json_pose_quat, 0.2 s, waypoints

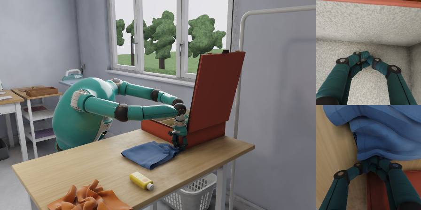R 676 -190 19, 0 10 -100, -85 53 5, 0, tips 0 -9 145, 12 9 146, -12 7 147. L 722 -38 27, 47 -28 -84, -54 -84 -2, 0, tips 0 5 144, 12 -6 146, -12 -2 143. Base. Camera 951 -1545 624, -28 93 -25, 96 28 -1
{"right": {"position": [0.676, -0.190, 0.019], "rotation": [0.025, -0.484, 0.873, 0.043], "gripper": 0.000, "thumb": [0.000, -0.009, 0.145], "index": [0.012, 0.009, 0.146], "middle": [-0.012, 0.007, 0.147]}, "left": {"position": [0.722, -0.038, 0.027], "rotation": [0.069, 0.919, -0.274, 0.277], "gripper": 0.000, "thumb": [0.000, 0.005, 0.144], "index": [0.012, -0.006, 0.146], "middle": [-0.012, -0.002, 0.143]}, "base": [0.000, 0.000, 0.000]}

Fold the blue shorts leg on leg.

{"right": {"position": [0.677, -0.195, 0.018], "rotation": [0.026, -0.483, 0.874, 0.043], "thumb": [0.000, 0.018, 0.129], "index": [0.012, -0.012, 0.136], "middle": [-0.012, -0.016, 0.135]}, "left": {"position": [0.720, -0.040, 0.007], "rotation": [0.070, 0.921, -0.274, 0.269], "gripper": 0.001, "thumb": [0.000, 0.005, 0.143], "index": [0.012, -0.005, 0.145], "middle": [-0.012, -0.005, 0.146]}}
